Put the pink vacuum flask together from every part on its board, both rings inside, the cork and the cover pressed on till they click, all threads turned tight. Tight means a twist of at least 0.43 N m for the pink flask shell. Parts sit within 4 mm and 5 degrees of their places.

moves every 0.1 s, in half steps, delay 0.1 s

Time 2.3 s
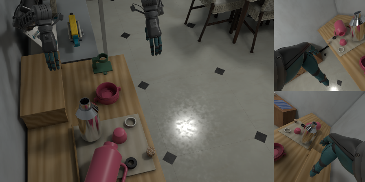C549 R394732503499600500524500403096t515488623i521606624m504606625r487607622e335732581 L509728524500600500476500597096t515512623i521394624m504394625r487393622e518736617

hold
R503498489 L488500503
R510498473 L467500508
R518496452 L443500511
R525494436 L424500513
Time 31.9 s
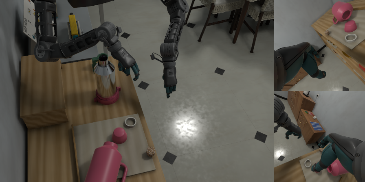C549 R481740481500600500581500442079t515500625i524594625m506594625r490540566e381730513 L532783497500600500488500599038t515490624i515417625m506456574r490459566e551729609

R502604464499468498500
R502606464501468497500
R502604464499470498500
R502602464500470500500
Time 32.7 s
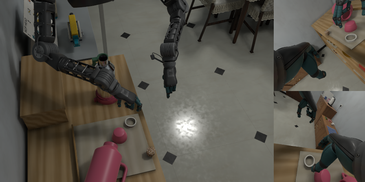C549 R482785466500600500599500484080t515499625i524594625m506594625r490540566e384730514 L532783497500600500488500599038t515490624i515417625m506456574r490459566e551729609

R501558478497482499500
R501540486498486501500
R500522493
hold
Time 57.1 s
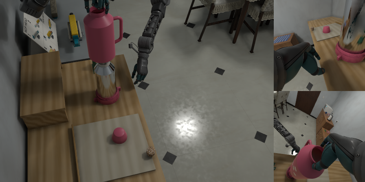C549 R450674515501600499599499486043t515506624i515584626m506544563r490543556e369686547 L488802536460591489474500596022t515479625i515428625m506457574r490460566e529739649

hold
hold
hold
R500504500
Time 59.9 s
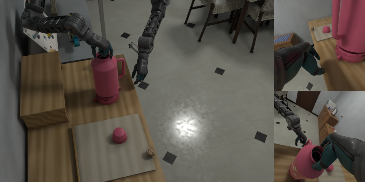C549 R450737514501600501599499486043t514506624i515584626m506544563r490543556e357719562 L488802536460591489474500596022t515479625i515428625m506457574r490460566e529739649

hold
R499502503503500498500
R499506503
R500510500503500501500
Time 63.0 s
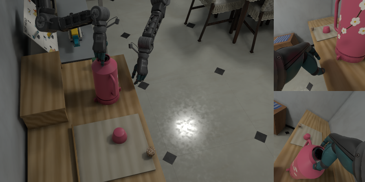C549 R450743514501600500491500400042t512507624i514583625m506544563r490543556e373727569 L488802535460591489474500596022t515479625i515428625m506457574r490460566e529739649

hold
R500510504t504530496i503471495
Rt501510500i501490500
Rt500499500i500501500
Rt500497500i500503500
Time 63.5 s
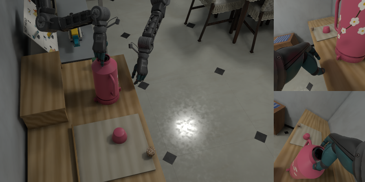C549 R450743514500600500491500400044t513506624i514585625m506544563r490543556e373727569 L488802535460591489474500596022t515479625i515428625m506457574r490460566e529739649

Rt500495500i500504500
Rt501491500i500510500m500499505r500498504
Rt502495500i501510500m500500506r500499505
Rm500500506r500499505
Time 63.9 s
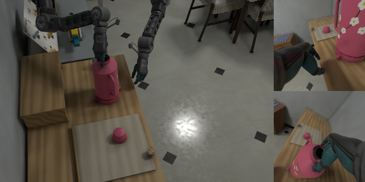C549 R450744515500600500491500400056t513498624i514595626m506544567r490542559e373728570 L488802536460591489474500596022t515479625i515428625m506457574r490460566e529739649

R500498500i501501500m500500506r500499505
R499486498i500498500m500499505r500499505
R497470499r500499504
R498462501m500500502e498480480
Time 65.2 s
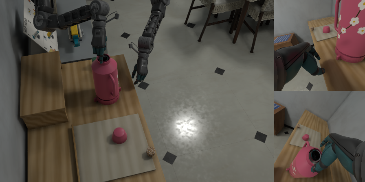C549 R449736515500600500491500400056t515498624i515596625m506543576r490541566e372723565 L488802536460591489474500596022t515479625i515428625m506457574r490460566e529739649

Rt501491499i507509499m500554545
Rt501493499i505506499m500553529
Rm502541509
Rm501519500
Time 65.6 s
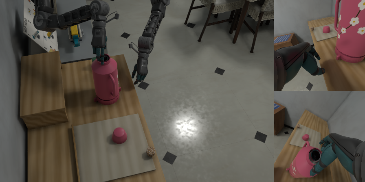C549 R449736515500600500491500400096t515488623i523606624m505594626r490541566e372723565 L488802536460591489474500596022t515479625i515428625m506457574r490460566e529739649

hold
hold
R502500499498480501500t499509501i500495501m500494500e475492489
R502502499498454501500i500489501m500489500
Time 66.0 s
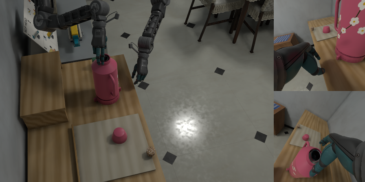C549 R450736515500600500492500400096t516488623i523606624m506606625r490541566e370722564 L488802536460591489474500596022t515479625i515428625m506457574r490460566e529739649

R496502498500428500500t500508501i500493501
R498504501502410499500t500504500i500495500m500495500
R500502500502400499500t500505501m500499500e429482494
R500500500502398499500t500513501i500494501m500496500r500500498
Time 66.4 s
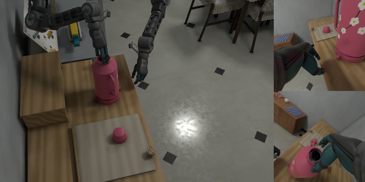C549 R450737515499600500547500412083t515498624i523596625m506596625r490541566e356720563 L488802536460591489474500596022t515479625i515428625m506457574r490460566e529739649

R499500498501398497500t500501500i500499500m500499500r500500501
R500502500501398497500t500497500r500500501
R500500500501398497500t500493499
R501500497501398497500
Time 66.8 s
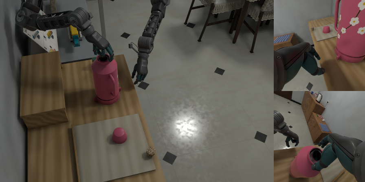C549 R450737515499600500595501469079t515501625i523594626m506594625r490541566e352714560 L488802536460591489474500596022t515479625i515428625m506457574r490460566e529739649

R502500499501398497500
R503500501500398500500
R501500502500396500500
R500500500500398500500e581444472
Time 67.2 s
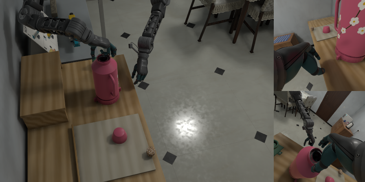C549 R450738515500600500594500534081t515499624i523595626m506595625r490541566e360709555 L488802536460591489474500596022t515479625i515428625m506457574r490460566e529739649

R501502502500398500500e581424472
R500502500498402501500e582410477
R499500498498420501500e572422487
R499500498498442501500
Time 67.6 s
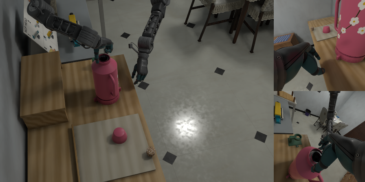C549 R450738516500600501544499590081t515499624i523595626m506595625r490541566e377694550 L488802536460591489474500596022t515479625i515428625m506457574r490460566e529739649

R499514498500470500500
R500526500500490500500
R500526500
R500516500
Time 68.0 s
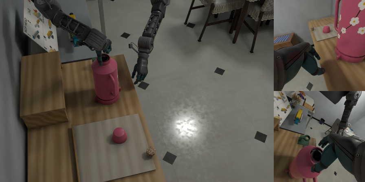C549 R450741515500600501518499598081t515499624i523595626m506595625r490541566e386689550 L488802536460591489474500596022t515479625i515428625m506457574r490460566e529739649

R500508500
hold
hold
Rt500513500i500489500m500488500
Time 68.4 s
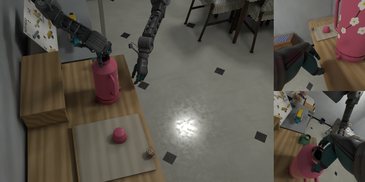C549 R450743515500600500519500598081t515499624i523595626m506595625r490541566e386690550 L488802536460591489474500596022t515479625i515428625m506457574r490460566e529739649

hold
Rt500512500i500489500m500488500
Rt501500500m500499500
Rt501514500i500495500m500494499r500500498
Rt502529497i499489499m500487497r500500497
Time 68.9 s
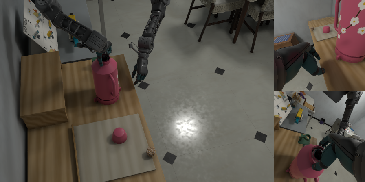C549 R450743515500600500519500598065t515505624i523585626m506585626r490541566e386690550 L488802536460591489474500596022t515479625i515428625m506457574r490460566e529739649

Rt503541492i499484498m500482495
Ri499483498m500482496r500500497
R500502500t503540492i499481498m500481496r500500497
R500508500
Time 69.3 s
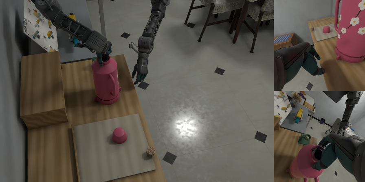C549 R450743515500600500519500598062t515508624i524585625m506584625r490541562e386690550 L488802535460591489474500596022t515479625i515428625m506457574r490460566e529739649

R501510502500512500500r500500497
R499510503500532500500
R498510501500558500500
R500510500500582500500m499480496r500501497
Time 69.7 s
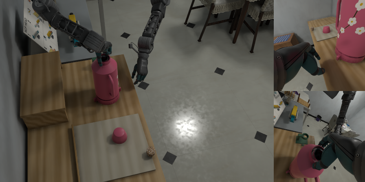C549 R450743515500600500540500592062t514508625i525584625m507585625r490541559e379693550 L488802535460591489474500596022t515479625i515428625m506457574r490460566e529739649

R498510501502598499500e390540503
R498512501502604499500e388536511
R497512499502604499500t505539492r500501499e398528517
R497512499502600499500
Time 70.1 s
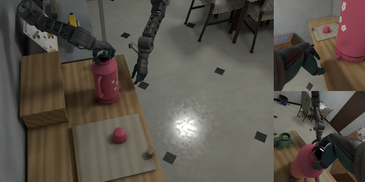C549 R450743515499600500591500541062t514508625i525584625m507585625r490542557e357700552 L488802535460591489474500596022t515479625i515428625m506457574r490460566e529739649

R498512501500598500500
R498512501500594500500e444518520 L500500500
R497512502499592498500e462522518
R497512502499590498500
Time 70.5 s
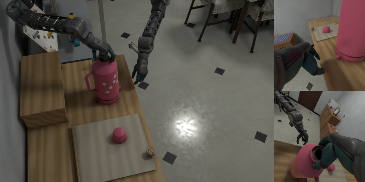C549 R450743515500600500596500473062t515508625i525584625m507584625r490542556e345703555 L488802535460591489474500596022t515479625i515428625m506457574r490460566e529739649

R498514501500590500500
R498514501502594499500
R498514501500600500500
R497514502500604500500
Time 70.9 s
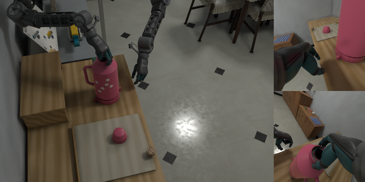C549 R450743515500600500557500418062t515508625i525584625m507584625r490542556e348707556 L488802535460591489474500596022t515479625i515428625m506457574r490460566e529739649

R498512501500604500500
R498512501498588501500
R498512501499566503500e557510501
R497512502499538503500
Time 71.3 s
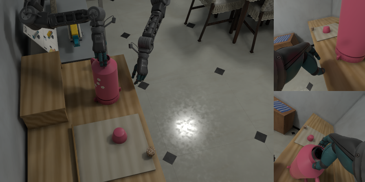C549 R450743515501600500497500400062t515508625i524584625m507584625r490542556e362711557 L488802535460591489474500596022t515479625i515428625m506457574r490460566e529739649

hold
hold
R498512501500502500500t504534494i498484498m499483497
Rt502515499i499493500m500493499
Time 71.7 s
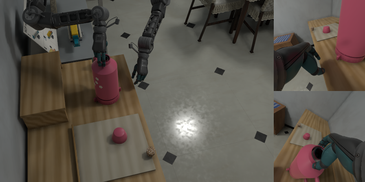C549 R450743515501600500491500400062t515507624i524584625m507584625r490542556e364711556 L488802535460591489474500596022t515479625i515428625m506457574r490460566e529739649

Rt500499500i500501500m500501500
Rt500498500i500503500m500503500
Rt500496500i500505500m500505500
Rt500490500i500511500m500511500r500499504
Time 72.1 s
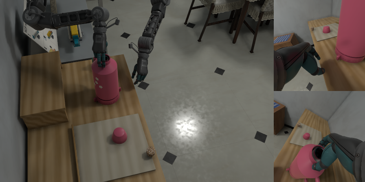C549 R450744515501600500491500400067t514505624i524587625m506587625r490542556e364711557 L488802535460591489474500596022t515479625i515428625m506457574r490460566e529739649

Rt501492500i500512500m500512500r500498506
Rt500496500i500506500m500506500r500498507
Rt500501500i499500500m499500500r500499505
R500496500t500502500i499497500m500497500r500500504
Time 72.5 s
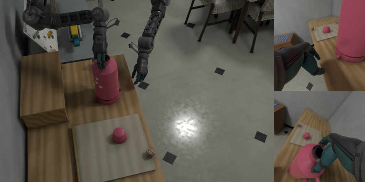C549 R450745515500600500491500400084t515497624i524597626m506597625r490540563e364712557 L488802535460591489474500596022t515479625i515428625m506457574r490460566e529739649

R502492499500498500500
R502492499500482500500i500499500
R500496500500462500500
R497500499500436500500
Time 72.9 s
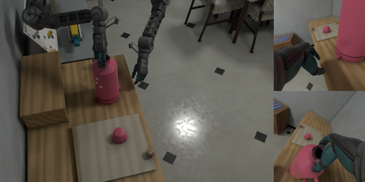C549 R450743515500600500505500400081t515499624i524595626m506595625r490540566e360711556 L488802535460591489474500596022t515479625i515428625m506457574r490460566e529739649

R499500498500412500500
R500500500500402500500e429474498
R500500500500400500500
R499498498502402499500
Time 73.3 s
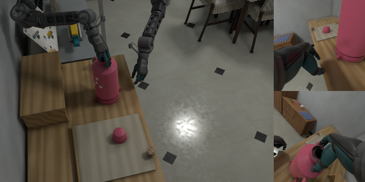C549 R450744515499600500567500426081t515499624i524595626m507595625r490540566e347706556 L488802535460591489474500596022t515479625i515428625m506457574r490460566e529739649

R502498499502408499500e476464491
R502498499501410497500e491452482
R501498497501412497500e508452479
R500498496502412499500
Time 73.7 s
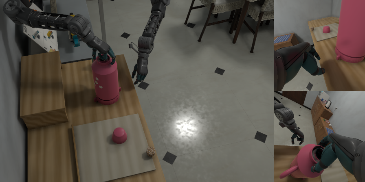C549 R450744515500600500599500485081t515499624i524595626m507595625r490540566e345697553 L488802535460591489474500596022t515479625i515428625m506457574r490460566e529739649

R502498499500408500500
R504500502500404500500
R501500502500400500500
R500498500500398500500
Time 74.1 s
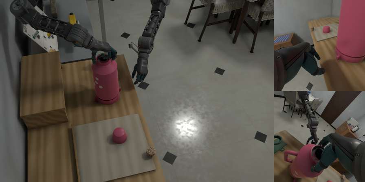C549 R450744515500600500585500553081t515499624i524595626m507595625r490540566e359696550 L488802536460591489474500596022t515479625i515428625m506457574r490460566e529739649

R503498501500398500500e613466490
R503498501499404503500
R500498500499422503500
R498500501499444503500
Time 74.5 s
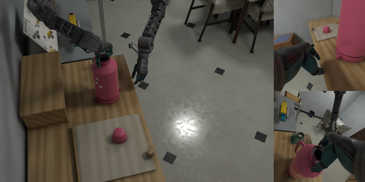C549 R450743515501600501532499595081t515499624i524595626m507595625r490540566e382690549 L488802535460591489474500596022t515479625i515428625m506457574r490460566e529739649

R498502501499470503500
R500500500
R499500498498500501500
Rt500507500i500494500m500493500
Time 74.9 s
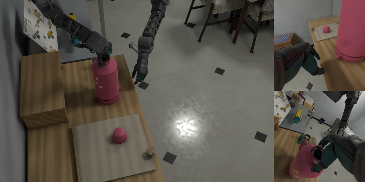C549 R450743515500600501520499598081t515499624i524595626m507595625r490540566e386688550 L488802535460591489474500596022t515479625i515428625m506457574r490460566e529739649

Rt500512500i500489500m500488500
Rt500512500i500489500m500488500
Rt500511500i500489500m500488500
Rt500507500i500498500m500497499
